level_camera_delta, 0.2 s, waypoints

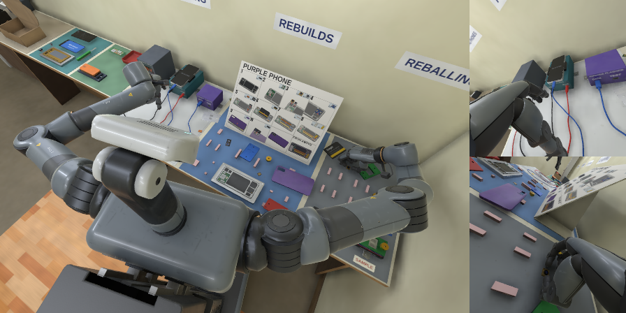R 493 840 468, 0 100 -1, -75 0 67, 8, tips 17 29 107, 25 63 109, 6 44 75, -13 40 67. L -316 701 734, 0 100 -1, 9 -1 -100, 96, tips 17 13 122, 29 -106 123, 6 -107 125, -18 -107 121. Base. Camera 843, 1 85 52, 100 -1 0

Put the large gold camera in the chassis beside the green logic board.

R499505500500500500501t500500500i500500500m500500501r500500501 L500500500 B500500500
